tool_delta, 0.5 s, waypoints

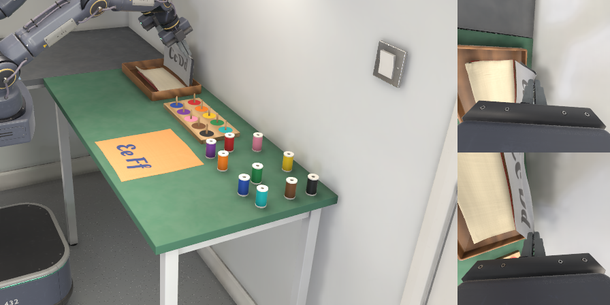R -111 693 1999, 44 87 24, 76 -50 42, 2. L -206 692 2174, 44 87 24, 76 -50 41, 2. Base. Camera 1617, 3 48 88, 100 -6 0

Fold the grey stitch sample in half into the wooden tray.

R500490502500500500499 L500490502500500500501 B500500500
